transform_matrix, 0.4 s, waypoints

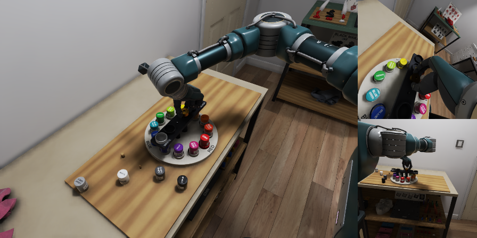R 527 -148 124, 4 1 -100, -9 -100 -1, 24, tips 14 27 124, 24 66 126, 6 66 124, -10 43 56, -22 42 51. Base. Camera 233 289 609, 42 -57 -71, -82 -58 -1
matrix: 0.995 -0.088 0.038 0.527 -0.089 -0.996 0.012 -0.148 0.036 -0.015 -0.999 0.124; gripper: 0.024; thumb: 0.014 0.027 0.124; index: 0.024 0.066 0.126; middle: 0.006 0.066 0.124; ring: -0.010 0.043 0.056; little: -0.022 0.042 0.051
base: 0.000 0.000 0.000

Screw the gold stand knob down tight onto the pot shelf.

matrix: 0.997 -0.074 -0.005 0.527 -0.074 -0.997 -0.002 -0.150 -0.005 0.003 -1.000 0.125; gripper: 0.028; thumb: 0.014 0.025 0.124; index: 0.024 0.069 0.126; middle: 0.006 0.069 0.124; ring: -0.010 0.043 0.055
